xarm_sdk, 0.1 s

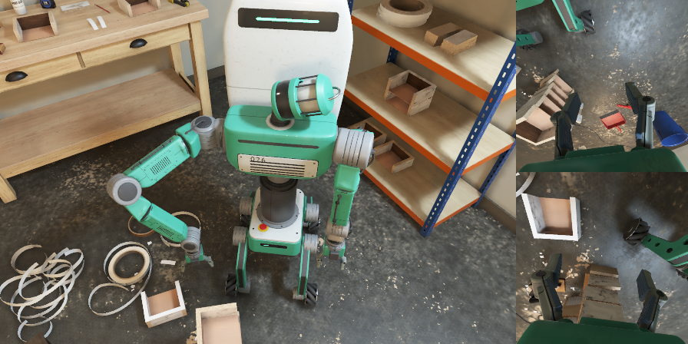R 300 -318 334, 0 0 -100, -32 95 0, 107. L 344 229 547, 12 0 -99, 0 100 0, 71. Base. Camera 1123 79 1832, -69 -10 -72, -14 99 -1
right.set_servo_cartesian([300.0, -318.3, 333.6, 179.8, 0.0, -161.1])
right.set_gripper_position(784)
left.set_servo_cartesian([344.4, 228.8, 546.5, 179.8, 6.6, -179.9])
left.set_gripper_position(521)
base.move(0.0, 0.0, 0.0)

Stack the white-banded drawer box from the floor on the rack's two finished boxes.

right.set_servo_cartesian([292.4, -356.1, 279.8, 179.7, 0.0, -158.6])
right.set_gripper_position(755)
left.set_servo_cartesian([352.4, 211.0, 532.4, 180.1, 7.6, -179.9])
left.set_gripper_position(492)
base.move(0.0, 0.1, 0.0)
